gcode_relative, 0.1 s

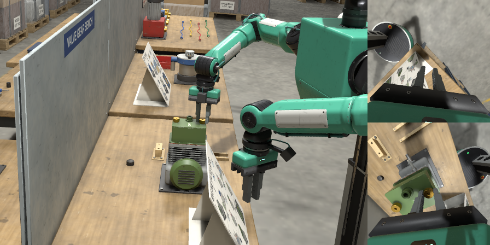R 376 -416 256, 0 0 -100, -86 51 0, 25. L 453 323 320, -1 0 -100, 92 39 -1, 19. Base. Camera 924 1454 933, -23 -91 -34, -97 23 6

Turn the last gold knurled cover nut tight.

T1 G91 G1 X0.0 Y0.0 Z0.0 A0.0 B0.0 C0.0 S39.6
